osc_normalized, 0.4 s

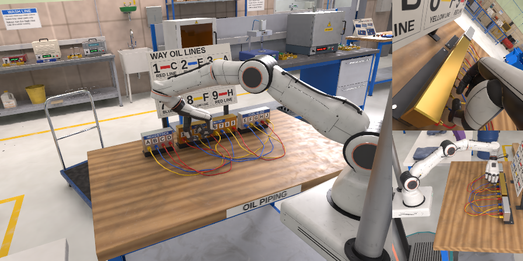R 689 173 53, -9 -5 -99, -9 -99 6, 3, tips 24 49 155, 26 84 156, 9 62 106, -15 57 94, -31 56 85. Base. Camera -292 678 590, 82 -41 -41, -47 -88 -6

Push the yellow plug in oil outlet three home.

[0.021, 0.001, -0.038, 0.000, 0.000, 0.000, 0.98, 0.000, 0.006, 0.000, 0.000, 0.000, 0.000, 0.000, 0.000, 0.000, 0.000, 0.000, 0.000, 0.000, 0.000, 0.000, 0.000, 0.000, 0.000]
